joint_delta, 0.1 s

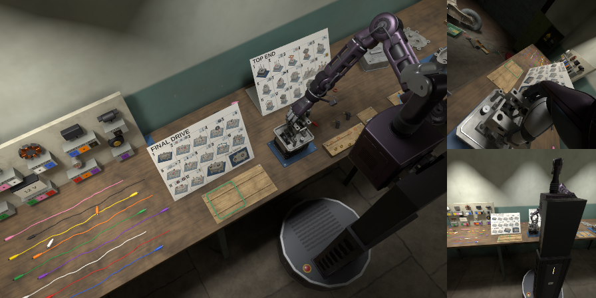R joints 112 14 -141 114 -58 5 151, 385 47 228, -1 0 -100, 0 100 0, 66, tips 13 0 105, 18 79 105, 3 79 105, -10 79 102, -23 75 92. Torso joints 798. Base. Camera -154 648 1407, 44 -20 -88, -49 -87 -5

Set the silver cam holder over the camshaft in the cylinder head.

R506487491502503489506485t501533497i499481500m500491500r500495500l500500500 B500500500
